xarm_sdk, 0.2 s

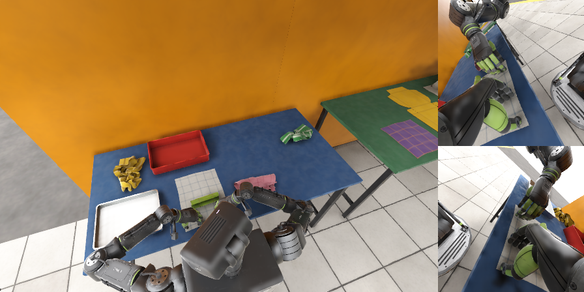R 329 -94 819, 0 1 -100, 10 99 1, 46, tips 15 16 124, 21 77 125, 4 77 125, -12 78 121, -28 80 109. L 332 86 819, 1 -1 -100, -6 100 -1, 46, tips 15 -16 124, 21 -77 126, 4 -77 125, -12 -77 121, -28 -80 109. Base. Camera -119 71 1909, 64 -20 -74, -31 -95 -2
right.set_servo_cartesian([328.8, -93.9, 818.6, 179.3, -0.1, 174.1])
right.set_gripper_position(407)
right.move_thumb(15.0, 16.4, 124.2)
right.move_index(21.2, 77.4, 125.5)
right.move_middle(3.8, 77.4, 125.1)
right.move_ring(-12.3, 77.6, 121.4)
right.move_little(-27.7, 79.7, 109.1)
left.set_servo_cartesian([331.6, 85.9, 819.1, -179.2, 0.3, -176.3])
left.set_gripper_position(407)
left.move_thumb(15.1, -16.4, 124.3)
left.move_index(21.0, -77.5, 125.7)
left.move_middle(3.8, -77.4, 125.0)
left.move_ring(-12.2, -77.3, 121.4)
left.move_little(-27.8, -80.0, 109.2)
base.move(0.0, 0.0, 0.0)

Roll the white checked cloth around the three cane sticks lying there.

right.set_servo_cartesian([328.7, -93.9, 815.7, 179.3, -0.1, 174.1])
right.set_gripper_position(406)
right.move_thumb(15.1, 16.1, 124.2)
right.move_index(21.2, 77.4, 125.4)
right.move_ring(-12.3, 77.7, 121.4)
right.move_little(-27.7, 79.9, 109.1)
left.set_servo_cartesian([331.5, 85.9, 817.2, -179.2, 0.2, -176.3])
left.set_gripper_position(410)
left.move_thumb(15.2, -16.2, 124.3)
left.move_index(20.9, -77.6, 125.6)
left.move_middle(3.8, -77.4, 124.9)
left.move_ring(-12.2, -77.4, 121.4)
left.move_little(-27.7, -80.2, 109.2)
